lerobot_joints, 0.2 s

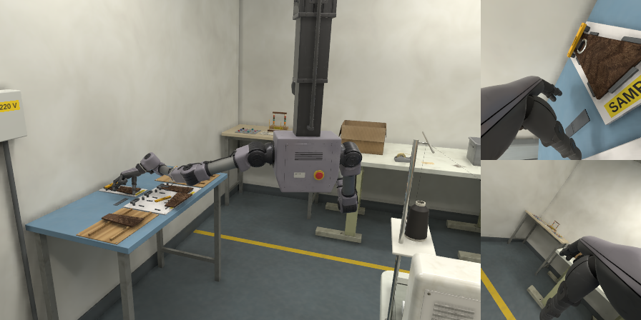R joints 18 10 131 7 -83 7, 548 -300 132, 47 0 -88, 88 0 47, 96, tips 15 -12 123, 26 105 124, 5 106 125, -16 106 122, -40 102 103. L joints 14 67 48 11 -71 40, 246 927 45, -50 23 -83, -24 -96 -12, 96, tips 15 11 123, 26 -106 124, 5 -103 125, -11 -40 66, -27 -38 60. Torso joints 318. Base. Camera -1644 342 773, 96 -2 -28, -2 -100 1
{"right_j1.pos": 18.1, "right_j2.pos": 10.3, "right_j3.pos": 130.6, "right_j4.pos": 7.0, "right_j5.pos": -83.1, "right_j6.pos": 6.7, "right_grip.pos": 100, "right_thumb_x.pos": 15.0, "right_thumb_y.pos": -12.1, "right_thumb_z.pos": 123.1, "right_index_x.pos": 25.9, "right_index_y.pos": 105.4, "right_index_z.pos": 124.4, "right_middle_x.pos": 5.0, "right_middle_y.pos": 106.3, "right_middle_z.pos": 125.3, "right_ring_x.pos": -16.1, "right_ring_y.pos": 106.2, "right_ring_z.pos": 121.7, "right_little_x.pos": -39.7, "right_little_y.pos": 102.0, "right_little_z.pos": 103.2, "left_j1.pos": 13.9, "left_j2.pos": 66.9, "left_j3.pos": 47.8, "left_j4.pos": 10.6, "left_j5.pos": -71.3, "left_j6.pos": 39.5, "left_grip.pos": 100, "left_thumb_x.pos": 14.6, "left_thumb_y.pos": 11.4, "left_thumb_z.pos": 123.3, "left_index_x.pos": 26.0, "left_index_y.pos": -105.9, "left_index_z.pos": 124.3, "left_middle_x.pos": 5.0, "left_middle_y.pos": -103.1, "left_middle_z.pos": 125.4, "left_ring_x.pos": -11.3, "left_ring_y.pos": -40.3, "left_ring_z.pos": 66.4, "left_little_x.pos": -27.1, "left_little_y.pos": -37.8, "left_little_z.pos": 59.7, "t1.pos": 318.0, "forward.pos": 0.0, "left.pos": 0.0, "turn_left.pos": 0.0}

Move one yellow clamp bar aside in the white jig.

{"right_j1.pos": 18.1, "right_j2.pos": 10.3, "right_j3.pos": 130.6, "right_j4.pos": 7.0, "right_j5.pos": -83.1, "right_j6.pos": 6.7, "right_grip.pos": 100, "right_thumb_x.pos": 15.0, "right_thumb_y.pos": -12.0, "right_thumb_z.pos": 123.1, "right_index_x.pos": 25.9, "right_index_y.pos": 105.4, "right_index_z.pos": 124.4, "right_middle_x.pos": 5.0, "right_middle_y.pos": 106.3, "right_middle_z.pos": 125.3, "right_ring_x.pos": -16.1, "right_ring_y.pos": 106.2, "right_ring_z.pos": 121.8, "right_little_x.pos": -39.7, "right_little_y.pos": 102.0, "right_little_z.pos": 103.2, "left_j1.pos": 13.9, "left_j2.pos": 66.9, "left_j3.pos": 47.8, "left_j4.pos": 10.6, "left_j5.pos": -71.3, "left_j6.pos": 39.5, "left_grip.pos": 100, "left_thumb_x.pos": 14.7, "left_thumb_y.pos": 11.8, "left_thumb_z.pos": 123.2, "left_index_x.pos": 26.2, "left_index_y.pos": -105.8, "left_index_z.pos": 124.3, "left_middle_x.pos": 5.0, "left_middle_y.pos": -106.8, "left_middle_z.pos": 125.5, "left_ring_x.pos": -11.3, "left_ring_y.pos": -40.3, "left_ring_z.pos": 66.5, "left_little_x.pos": -27.5, "left_little_y.pos": -38.2, "left_little_z.pos": 59.4, "t1.pos": 318.0, "forward.pos": 0.0, "left.pos": -0.1, "turn_left.pos": 0.0}
